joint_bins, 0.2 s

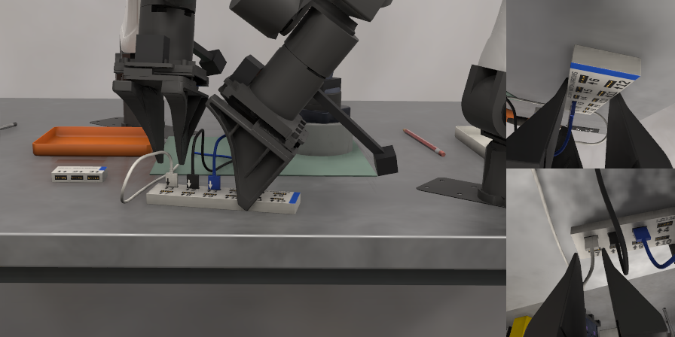R joints 53 23 92 51 96 24, 297 10 48, 23 12 -97, -47 88 0, 21. L joints 39 -13 146 11 77 -18, 266 100 14, 29 -53 -80, 87 49 -1, 39. Camera 826 559 230, -75 -61 -25, -64 77 1

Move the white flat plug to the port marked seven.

128 133 132 121 128 128 72 128 128 128 128 128 128 99
